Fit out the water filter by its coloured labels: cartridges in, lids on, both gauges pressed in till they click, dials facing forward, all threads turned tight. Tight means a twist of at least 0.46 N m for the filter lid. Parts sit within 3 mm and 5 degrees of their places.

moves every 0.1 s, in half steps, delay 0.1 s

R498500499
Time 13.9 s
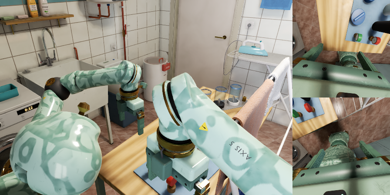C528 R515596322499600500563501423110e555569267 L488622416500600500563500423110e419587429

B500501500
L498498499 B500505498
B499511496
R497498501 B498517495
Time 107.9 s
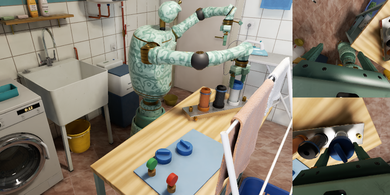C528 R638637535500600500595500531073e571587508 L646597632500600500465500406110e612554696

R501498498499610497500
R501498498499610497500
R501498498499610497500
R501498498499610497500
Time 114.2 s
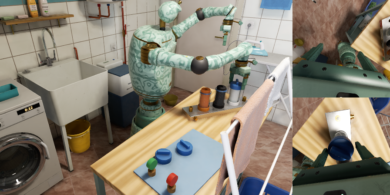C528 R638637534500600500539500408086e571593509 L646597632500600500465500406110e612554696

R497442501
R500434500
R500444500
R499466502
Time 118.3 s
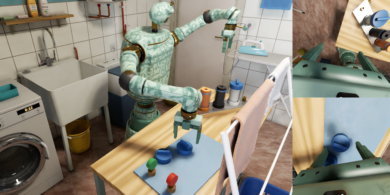C528 R546657436500600501592500461089e482597470 L634597587500600500442500419110e618554658

hold
hold
R500498500500498500500
hold
R497500501
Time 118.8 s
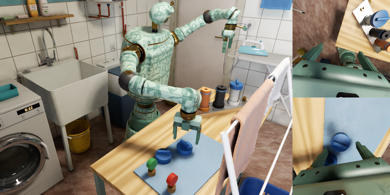C528 R546657435500600500592500462089e482597470 L634597588500600500442500419110e618554658

hold
hold
R499514502
R496530503
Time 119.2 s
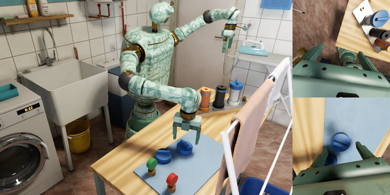C528 R546657435500600500593500462089e482597470 L634597588500600500442500419110e618554658

R496540503
R497540501
R499536502
R499530502
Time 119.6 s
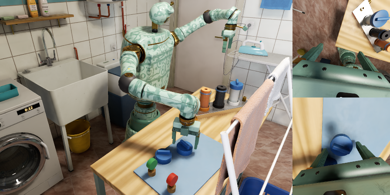C528 R545664435500600500593500462089e482600470 L634597587500600500442500419110e618554658

R500518500
R500506500
hold
R499498502500500500474
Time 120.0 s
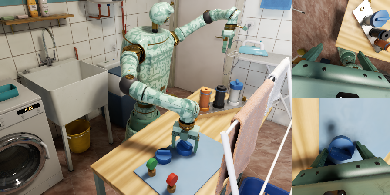C528 R545669435500600500593500462089e483602470 L634597587500600500442500419110e618554658

hold
hold
R500498500
hold
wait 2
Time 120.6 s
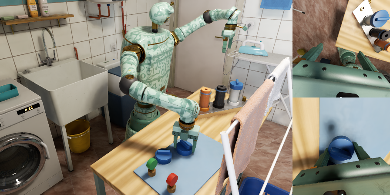C528 R545669435500600500593500462073e483602470 L634597587500600500442500419110e618554658

R503474508500498500500
R509452522500492500500
R521446548500480500500
R532448571500470500500
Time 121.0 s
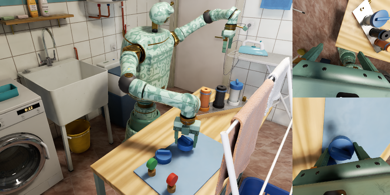C528 R546664437500600500594500465073e482600470 L634597587500600500442500419110e618554658

R538450583500466500500
R540452588500464500500
R540454588500464500500
R541454586502464501500
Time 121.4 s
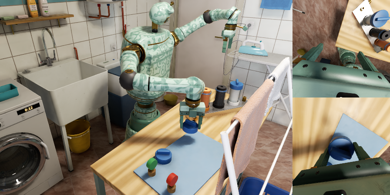C528 R556652457501600499600499492073e483596470 L634597588500600500442500419110e618554658

R541454586502464501500
R541454586500464500500
R541454586500464500500
R539454585500464500500
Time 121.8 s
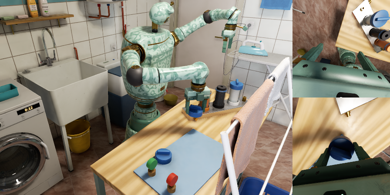C528 R565642476500600499598500519073e491591470 L634597587500600500442500419110e618554658

R539454585500464500500
R541456586502464501500
R541458586502464501500
R539460585500464500500
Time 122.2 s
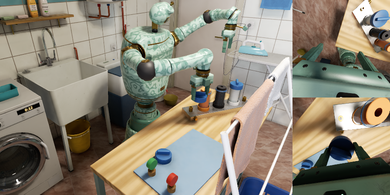C528 R574632494500600500589500546073e503586473 L634597588500600500442500419110e618554658

R539468585500464500500
R540478583501466498500
R533492569501472498500
R523504549500474500500
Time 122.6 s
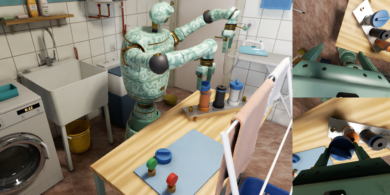C528 R582626513500600499574500567073e517581479 L634597588500600500442500419110e618554658

R510506525500456500500
R503502508500436500500
R499500502502426501500
R498500499500426500500
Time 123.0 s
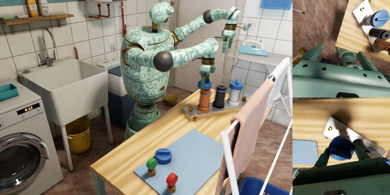C528 R585628518500600499543501590073e522579483 L634597587500600500442500419110e618554658

R498498499500436500500
R498498499500450500500
R500498500500472500500
R499500502500490500500
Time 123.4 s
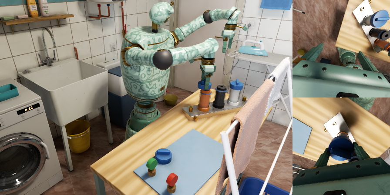C528 R585627518500600500503500600073e522577483 L634597588500600500442500419110e618554658

hold
hold
R498498499
hold
hold
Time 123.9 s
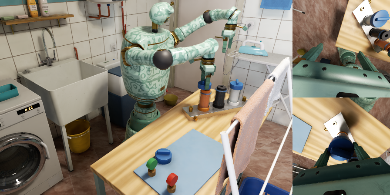C528 R585628518500600500498500600073e522576483 L634597588500600500442500419110e618554658

hold
R511510505
R522522509502500501500
R517530506
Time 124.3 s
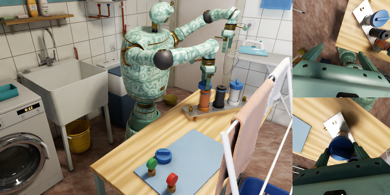C528 R586629518500600500498500600073e522577483 L634597588500600500442500419110e618554658

R505530503
R499524502
R497516501501506498500
R497508501500542500500
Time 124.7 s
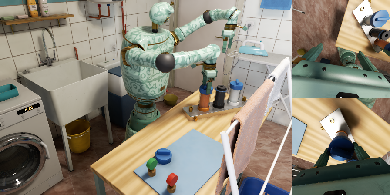C528 R588635519500600500499500600073e525581484 L634597587500600500442500419110e618554658

R498506499500582500500
R500506500500598500500
R500506500500600500500
R500506500500602500500
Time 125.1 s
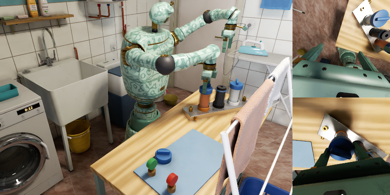C528 R588635519500600500555500584073e525583484 L634597588500600500442500419110e618554658

R500506500500602500500
R498506499500602500500e503530499
R498506499500602500500
R500506500500602500500
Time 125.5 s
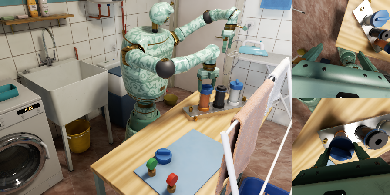C528 R588635519500600500598500522073e525588483 L634597588500600500442500419110e618554658

R500506500500602500500
R500506500500602500500
R498506499500602500500
R498504499500602500500
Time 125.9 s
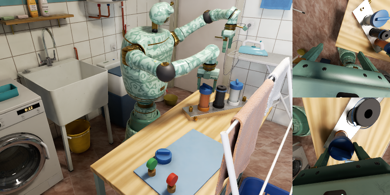C528 R588636519500600500590500457073e526593484 L634597588500600500442500419110e618554658

R498504499500602500500
R498504499500602500500
R499504497501598498500
R498504499501574498500
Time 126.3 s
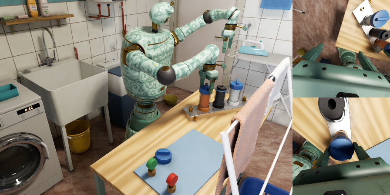C528 R588636519500600500526500404073e527597484 L634597588500600500442500419110e618554658

R500504500501546498500e502522505
R500504500501522498500
R500504500501508498500
hold
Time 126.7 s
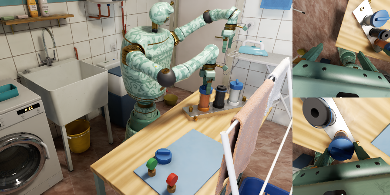C528 R588636519500600500497500400073e527601485 L634596588500600500442500419110e618553658

hold
R498504499500500500512
hold
hold
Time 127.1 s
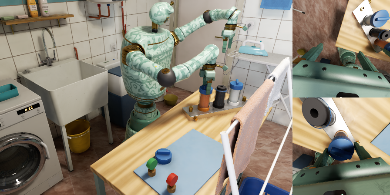C528 R588636519500600499496499400078e527601485 L634597588500600500442500419110e618554658

hold
R500498500501476498500
R500498500500432500500
R500498500500400500500
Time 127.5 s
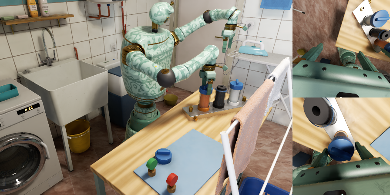C528 R588636519500600500511500401085e527601485 L634597588500600500442500419110e618554658

R499498502500392500500
R497500501500390500500
R497498501500392500500
R500498500500392500500
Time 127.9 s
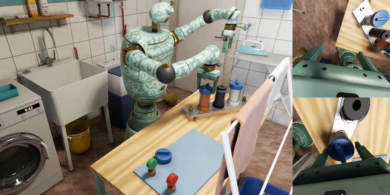C528 R588636519500600500574500432085e526595484 L634597588500600500442500419110e618554658

R500498500500392500500
R499498502500390500500
R497498501500390500500e498484499
R497498501500390500500
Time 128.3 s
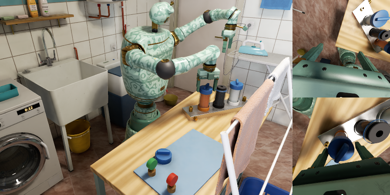C528 R588636519500600500598500519085e525589484 L634597588500600500442500419110e618554658

R500500500501390498500
R500498500501392498500
R497498501500392500500
R497498501500390500500
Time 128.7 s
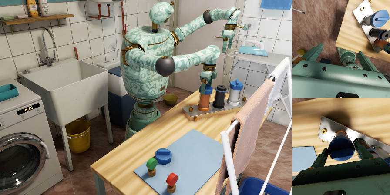C528 R588636519500600500552500586085e525585483 L634597588500600500442500419110e618554658

R499498502500390500500
R500498500500390500500
R500498500501390498500
R499500502501392498500
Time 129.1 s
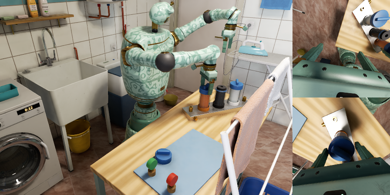C528 R588636519500600500471500596085e525580484 L634597588500600500442500419110e618554658

R497498501500392500500
R500498500500390500500
R500498500500392500500
R497500501500392500500
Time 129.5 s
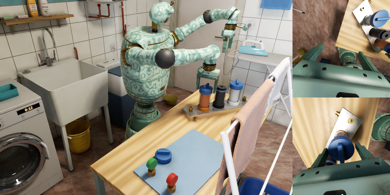C528 R588636519500600500410500543085e524576485 L634597588500600500442500419110e618554658

R497498501500390500500
R500498500500390500500
R500498500501392498500
R498500499500408500500
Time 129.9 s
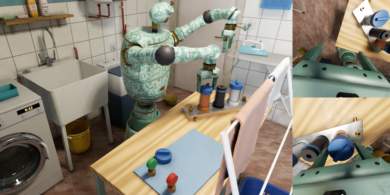C528 R588636519500600500404500472085e524573486 L634597588500600500442500419110e618554658

R498498499500438500500
R499498502500466500500
hold
hold
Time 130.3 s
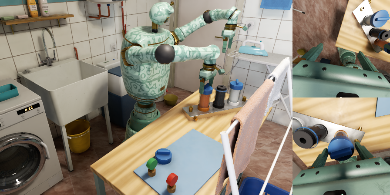C528 R588636519500600500431500428085e524571486 L634597588500600500442500419110e618554658

hold
R500498500500500500480
hold
hold
hold
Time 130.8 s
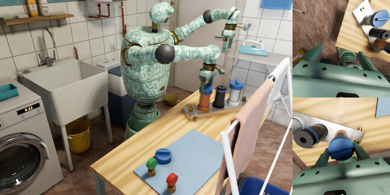C528 R588636519500600500431500428073e524571486 L634597588500600500442500419110e618554658

R498500499500526500500
R498500499500570500500e500514496
R498500499500600500500
R498500499500608500500
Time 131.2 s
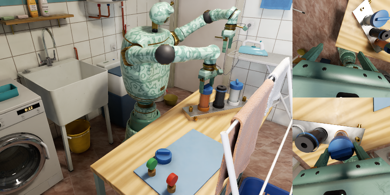C528 R588636519500600500421500439073e524572486 L634597588500600500442500419110e618554658

R498500499500610500500
R498500499500610500500
R498500499500610500500
R498500499500610500500
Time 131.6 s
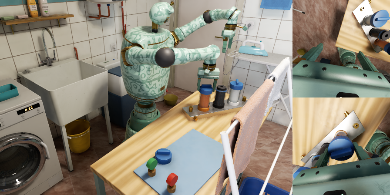C528 R588636519500600500401500517073e524575485 L634597588500600500442500419110e618554658

R498500499500610500500
R498500499500608500500
R498500499500608500500
R498500499500610500500e502524496
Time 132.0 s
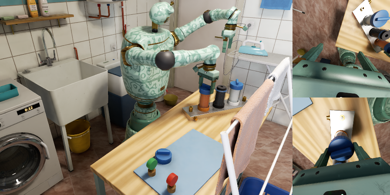C528 R588636519500600500455500589073e524578484 L634597588500600500442500419110e618554658

R498500499500612500500
R498500499500610500500
R498500499500610500500
R498500499500608500500
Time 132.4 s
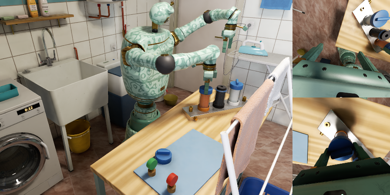C528 R588636519500600500536500593073e525583484 L634597588500600500442500419110e618554658

R498500499500610500500
R498498499500610500500
R498498499500608500500
R498498499500608500500
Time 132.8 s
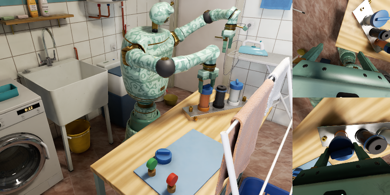C528 R588636519500600500593500536073e525587483 L634597588500600500442500419110e618554658

R498498499500610500500
R500498500500610500500e502532501
R500498500501610498500
R500498500501610498500
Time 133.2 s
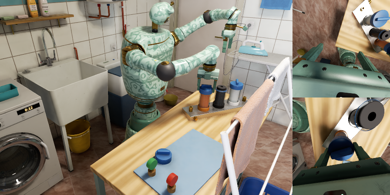C528 R588636519500600500593500464073e526593484 L634597588500600500442500419110e618554658

R498498499501610498500
R498498499501610498500
R500498500501590498500
R500498500501562498500
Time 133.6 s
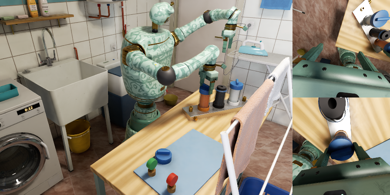C528 R588636519500600500526500404073e527599485 L634597588500600500442500419110e618554658

R500498500501534498500
hold
hold
R498498499501500498512
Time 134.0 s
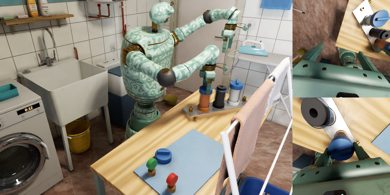C528 R588636519500600500496500400073e527601485 L634597588500600500442500419110e618554658

hold
hold
hold
R499500502500492500500
